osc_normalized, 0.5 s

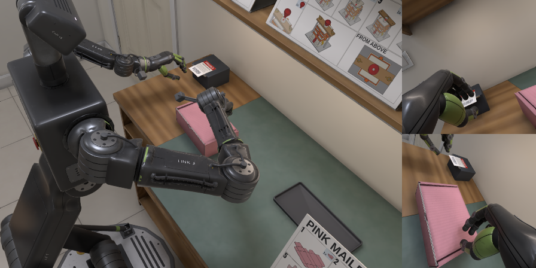R 472 -19 923, 2 2 -100, 74 67 3, 16, tips 16 32 124, 24 62 125, 6 62 125, -10 40 66, -21 39 59. L 497 271 929, 60 -20 -77, -80 -8 -60, 21, tips 15 -29 124, 21 -65 125, 4 -66 125, -12 -68 122, -27 -70 109. Base. Camera -70 -857 1893, 35 60 -72, 86 -51 -1

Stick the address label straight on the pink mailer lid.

[0.052, -0.050, 0.019, -0.016, 0.034, 0.173, 0.59, -0.004, -0.010, 0.002, 0.002, 0.010, 0.005, 0.000, 0.010, 0.008, 0.000, 0.000, 0.007, 0.000, 0.000, 0.000, 0.168, 0.213, -0.009, 0.277, -0.443, 0.228, 0.47, 0.000, 0.018, 0.007, 0.000, -0.010, 0.003, 0.000, 0.000, 0.000, 0.000, 0.000, 0.000, 0.000, 0.000, 0.000, 0.000, 0.000, 0.000]
